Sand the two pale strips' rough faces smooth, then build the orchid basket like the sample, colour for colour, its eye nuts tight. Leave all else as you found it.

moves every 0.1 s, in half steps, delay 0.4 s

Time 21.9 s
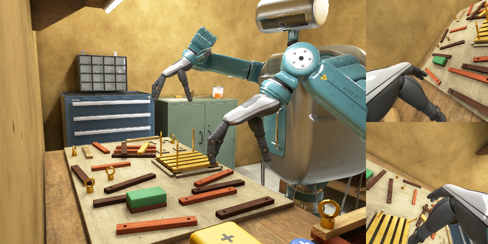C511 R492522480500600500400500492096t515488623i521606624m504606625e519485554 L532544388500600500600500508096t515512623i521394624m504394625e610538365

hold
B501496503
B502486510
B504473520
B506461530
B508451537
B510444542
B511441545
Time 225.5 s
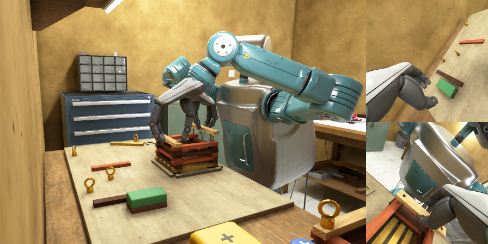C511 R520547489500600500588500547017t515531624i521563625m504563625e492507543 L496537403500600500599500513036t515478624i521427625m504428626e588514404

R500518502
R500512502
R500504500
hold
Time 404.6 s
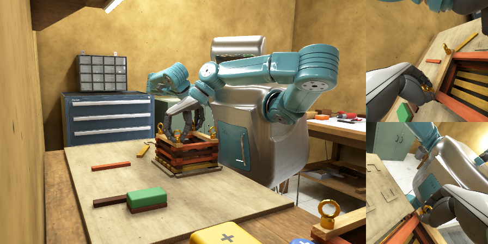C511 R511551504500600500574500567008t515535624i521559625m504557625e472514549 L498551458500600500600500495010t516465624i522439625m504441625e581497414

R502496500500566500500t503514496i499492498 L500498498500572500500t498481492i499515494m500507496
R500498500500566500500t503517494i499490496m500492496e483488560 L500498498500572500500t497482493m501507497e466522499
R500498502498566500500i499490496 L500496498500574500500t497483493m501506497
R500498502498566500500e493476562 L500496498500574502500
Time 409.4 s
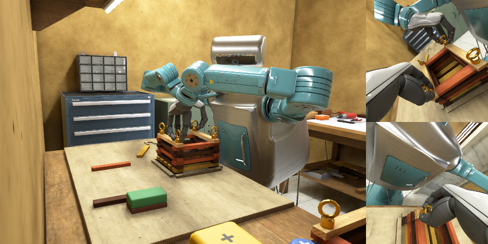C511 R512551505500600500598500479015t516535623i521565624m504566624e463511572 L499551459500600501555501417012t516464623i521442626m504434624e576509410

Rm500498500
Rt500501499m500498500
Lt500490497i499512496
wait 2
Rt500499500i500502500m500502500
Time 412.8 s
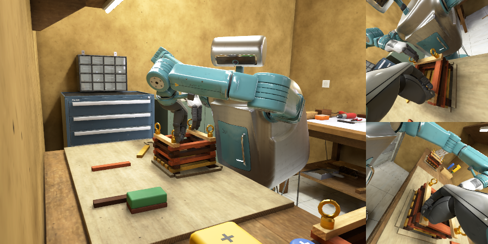C511 R513551504500600499520500402000t518548621i520557624m505559624e474484590 L498551457500600500470500405005t517463624i521443625m504442625e554513418

Rt497476502i500515501m500512500 Lt500505500m500494500
Rm500508500
Rt500495500m500503500 Lt501498500
hold
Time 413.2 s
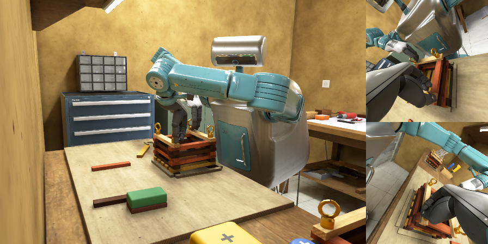C511 R513551504500600500520500402000t518545622i521558624m504560625e474484590 L498551457500600500470500405021t515472625i521437625m504436625e554513418

hold
hold
R498498498t500502500i500498500m500498500 L496500499t500498500i500502500m500502500
R497498497500496500500t500505500i500497500 L492500500t500497500m500501500
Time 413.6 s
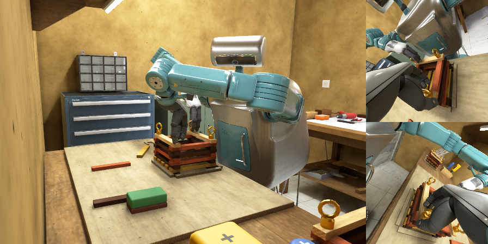C511 R512551504500600500519500402039t515520624i521573625m504574625e474484590 L498551457500600500470500405038t515480624i521427625m505427625e554513418

R494500499500474500500t500502500i500498500 L492500500t500499500m500501500
R491500502500448500500 L492500500t500497500i500502500m500501500
R489502504502426500500 L492502500t500500501i500501500
R491504502502412500500t500502500i500498500m500498500e458588466 L494504499t500499500i500502500m500502500
R496502499500414498500t500507500i500492500m500492500e471572457 Lt500494500i500507500m500507500
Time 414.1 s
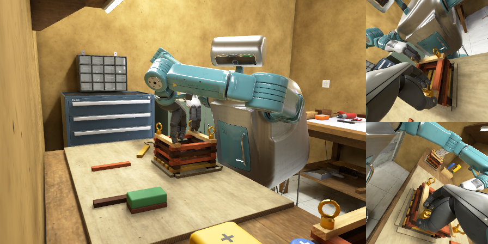C511 R511551504500600500522500403034t515523624i521571625m504572625e474484590 L497551457500600500470500405035t515478624i521428625m505428625e553513418

R500500498498428498500t500511500i500488500m500488500 L500500500t500488500i500512500m500512500
R500500500500456500500t500511500i500489500m500489500 Lt500488500i500511500m500511500e500492502
Rt500503499i500497499m500499499 Lt500496499i500502499m500501499
Rt500506498i500496498m500500499 Lt501495498i500504498m500500499
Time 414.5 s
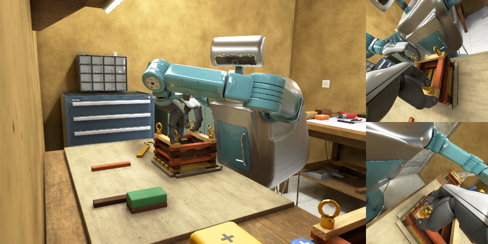C511 R510551505500600501570501428031t515524624i521570625m504570625e465501587 L496551457500600500470500405032t515477625i521430625m505430625e552513419

R500502500500500500500t501510496i500493497m500498498 Lt501490496i499507497m500502498
R500500500t501506498i500495498m500498499 Lt501493498i499505499m500501500
R500498500500502500500t500503499i500496499 Lt500499499i500502499
R500500500500514500500t500508498i499493498m500497499 Lt500497499i500503499
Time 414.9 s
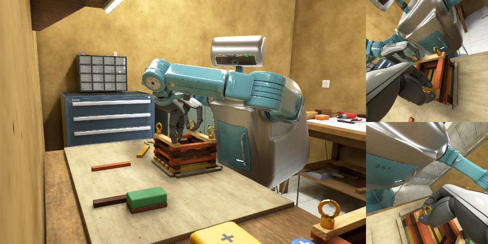C511 R510551505500600501586500450014t515533624i521561625m504562625e463508580 L496551457500600500470500405014t515467624i521439625m505439625e552512419

R498500500500528500500t501516494i499489496m500495498 Lt500498499i500502499
R498498500500540502500t502519493i499488495m500494498e508470528 Lt500497499i500504499
R498498500498548502500t502519492i499487494m501494497
R500498498498554500500t503521491i499485494m501492497
R498498498498556500500t504524489i499483493m501491496e522448529 Li500502500
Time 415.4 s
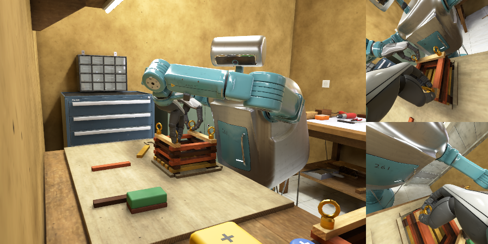C511 R510551505500600501584500446011t516534623i521560625m504561624e463507581 L496551457500600500470500405013t515466623i521439625m505439625e552512419

R498498498500554500500t504525489m500490496
R498498498500554500500
R497498495498548500500t506525489m501489495e535442510 Lt500496499i499502499m500501500
R497498495498540500500t504525489i499486495m501487495 Lt501494499i499502499
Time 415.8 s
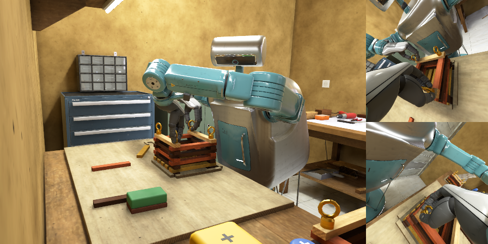C511 R510551505500600501566500425008t515536623i521559624m504561624e465500588 L496551457500600500470500405012t515467623i521440625m505439625e552512419

R495498497500524500500t501523490i499489496 Li500502499
R494500499i499489495m500489496 Lt501492498i500503499m500502499
Rt496514494i499494497m501489496 Lt501491498i500504499
Rt496511496i499496499m501490497 Lt501489497m500503499
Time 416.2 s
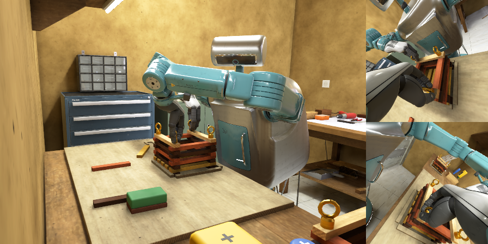C511 R511551505501600500530500404004t517539622i521554623m504561624e471488591 L496551457500600500470500405012t515467623i521440625m505439625e552512419

Rt497508497i500498500m501492498 Lt501491497m500502499
Rt499504498i500499499m500497499 Lt500497499i500501500m500501500
Rt500500499i500500499m500500499 Lt500501500i500499500m500499500
Rt500500499i500501499m500501499 Lt500502500i500498500m500498500
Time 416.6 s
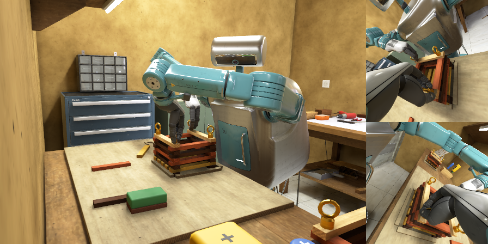C511 R511551504501600500520499402000t521545621i521548621m504560625e474485591 L496551457500600500470500405011t515467624i521442624m504440625e552512419

Rt499499500i500501500m500501500 Lt500502500i500497500m500497500
Rt499498500i500502500m500502500 Lt500502500i500497500m500497500
Rt498493501i500507501m500505500 Lt500505500i500495500m500495500
Rt496483502i500518502m500512500 Lt500510500i500490500m500490500
Rt494477502i500524502m500514500 Lt500508500i500490500
Rt494480502i499522502m500507501 Li500493501
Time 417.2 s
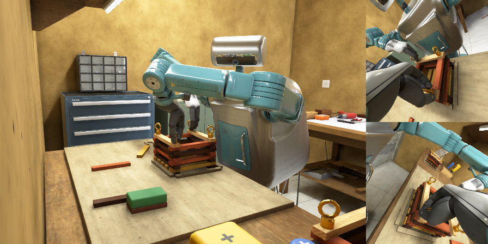C511 R511551504501600500520500402000t522542621i521551622m504563625e474484591 L496551457500600500470500405017t515470624i521439625m504437625e552512419

Rt497492501i500508501m501500500
Rt499500501i500498501
Rm500498500 Li500499500
hold
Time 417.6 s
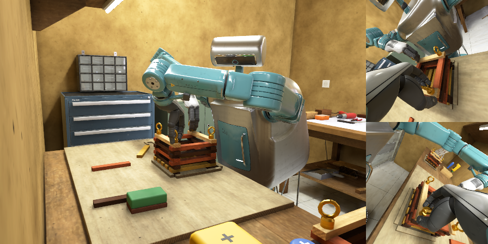C511 R510551504501600500519500402036t517523623i521572624m504575625e474485591 L496551457500600500470500405035t515478624i521429625m504428625e552512419

hold
hold
hold
hold
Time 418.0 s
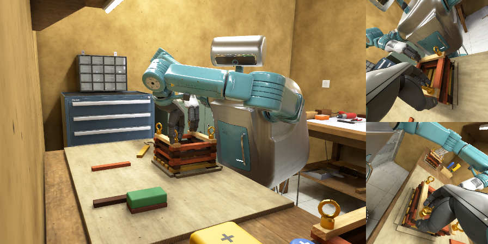C511 R510551504501600500519500402039t516520625i521574626m504574625e474485591 L496551457500600500470500405037t514479624i521427625m504427625e552512419

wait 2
R498498500 L500498500
R498496500 L500496500
R498492500t500498500i500502500m500502500 L500492500t501503500i500498500m500497500
R498474500t500492500i500507500m500508500 L500474500t501509500i500492500m500492500
R498450502500502502500t500489500i500510500m500511500 L500452500t500511500i500490500m500489500
R499426504500510502500 L502432498500484500500i500492500
R496410507500522500500e512488521 L505424497500466500500e528462496
R485400523500532500500e505498532 L514422491500452500500e548458488
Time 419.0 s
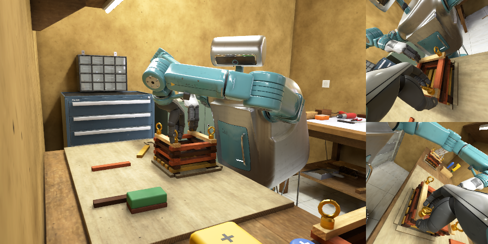C511 R510550504501600500519500402039t516520625i521574626m504574625e474485591 L496550457500600500470500405039t515480624i521426625m504426625e552512419

R470400545500538500500e499510543 L521428486500444500500e561464483
R455414566500542500500e501516560 L533434479500440500500e577472476
R444434580502544500500e499526567 L543442471500440500500e585480476
R435454590502544500500e502534574 L550452466500440500500e594488474
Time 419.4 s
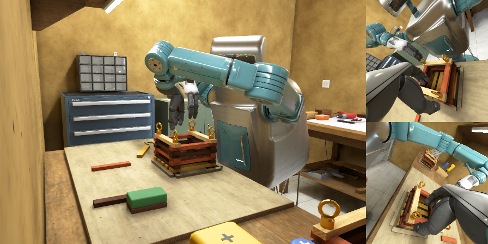C511 R509536505500600500512500401059t515510625i521584626m504584625e476482595 L496537457500600500481500402059t515490624i521416625m504416625e554506420

R430470595502542500500e502542576 L557460463500440500500e597496478
R432486594502540500500 L562468460500440498500e598504483
R438498587502538500500 L564476459500440498500e591516485
R452510567502530502500 L564482459500440500500e585526488
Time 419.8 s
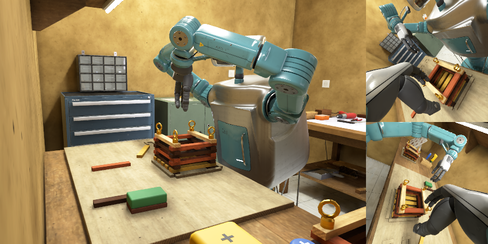C511 R500518517500600500482500402060t515509625i521584626m504585625e476486607 L503523453500600500523500403060t515490624i521416625m504415625e570500415

R467520546502522502500 L564486459500440500500e578534491
R483516523502512500500 L565490457500440500500e569540493
R492508507 L567492455500440498500e562544495
L567496455502440498500e557540500
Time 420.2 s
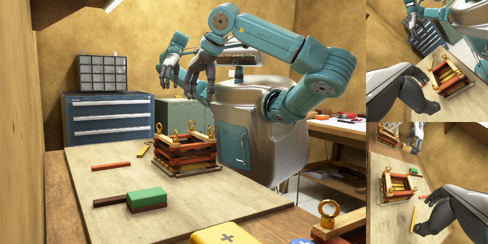C511 R486513537500600500454500411060t515509625i521584626m504585625e478494623 L516516444500600500563500422060t515490624i521416625m504415625e590500412

L564502459500440498500e553536503
L554510467500446500500e544536504
L541518474500456500500e536530506
L522516484500474498500
